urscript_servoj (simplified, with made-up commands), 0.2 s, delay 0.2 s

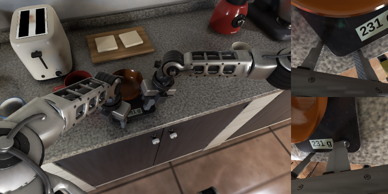R joints 92 1 -101 67 -75 63 -117, 485 114 39, 0 34 -94, 0 -94 -34, 0. L joints -62 145 39 94 114 -58 -4, 474 236 18, -1 0 -100, -71 -71 0, 56. Torso joints 416. Camera 180 239 593, 52 -20 -83, -32 -95 3
right: servoj([1.6089, 0.0165, -1.7565, 1.1672, -1.3006, 1.1046, -2.0502])
right: rq_move(255)
left: servoj([-1.0792, 2.5235, 0.6822, 1.6434, 1.9973, -1.0106, -0.0689])
left: rq_move(125)
set_torso([0.416])

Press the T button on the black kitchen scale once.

right: servoj([1.5841, 0.0078, -1.7658, 1.1475, -1.3111, 1.0898, -2.0627])
left: servoj([-1.0824, 2.5256, 0.6847, 1.6368, 1.9983, -1.0077, -0.0713])
